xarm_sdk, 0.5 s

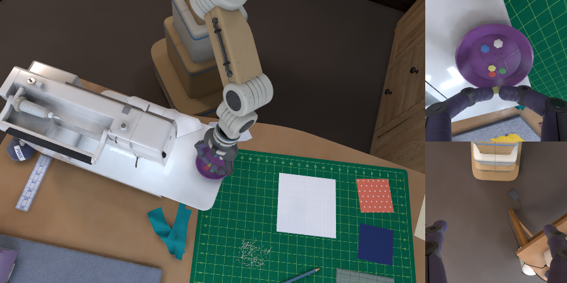R 284 16 366, 0 0 -100, 0 100 0, 126, tips 0 -74 146, 0 74 147. L 344 702 120, 27 12 -96, -40 92 0, 5, tips 0 11 130, 0 -11 131. Camera 483 890 1001, -19 -26 -95, -90 43 6
right.set_servo_cartesian([283.9, 15.7, 365.7, -179.9, -0.1, -180.0])
right.set_gripper_position(850)
right.move_thumb(0.0, -74.4, 146.1)
right.move_index(0.0, 73.6, 146.7)
left.set_servo_cartesian([344.1, 701.8, 119.7, 179.8, 17.2, -156.6])
left.set_gripper_position(37)
left.move_thumb(0.0, 11.4, 130.0)
left.move_index(0.0, -10.7, 130.6)

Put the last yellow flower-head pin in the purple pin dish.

right.set_servo_cartesian([284.1, 15.5, 365.6, -179.9, -0.1, -180.0])
left.set_servo_cartesian([344.6, 701.7, 109.0, 179.8, 17.2, -156.1])
left.set_gripper_position(16)
left.move_thumb(0.0, 9.5, 129.4)
left.move_index(0.0, -8.8, 129.7)
